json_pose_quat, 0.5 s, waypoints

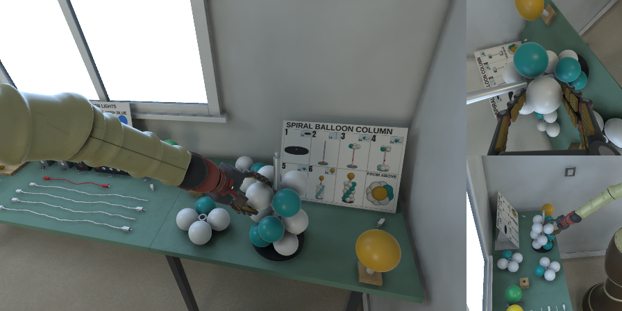R 645 31 235, 65 -15 -74, -73 14 -67, 78. Camera 192 -329 822, 57 56 -60, 63 -77 -10
{"arm": {"position": [0.645, 0.031, 0.235], "rotation": [0.222, -0.590, 0.723, -0.282], "gripper": 0.078}}

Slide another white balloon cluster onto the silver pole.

{"arm": {"position": [0.645, 0.031, 0.197], "rotation": [0.223, -0.590, 0.723, -0.283], "gripper": 0.070}}
